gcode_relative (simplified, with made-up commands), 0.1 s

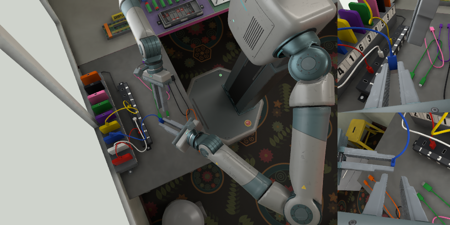R 488 65 183, 12 64 -75, 38 -73 -57, 25. L 509 123 145, 40 -72 -56, -87 -49 0, 16. Base. Camera 609 388 1226, -12 -27 -96, -91 42 0

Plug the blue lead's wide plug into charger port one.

T1 G91 G1 X-0.6 Y1.6 Z-1.6
T2 G91 G1 X0.1 Y0.4 Z-0.1 A0.0 B0.0 C0.0 S0.0
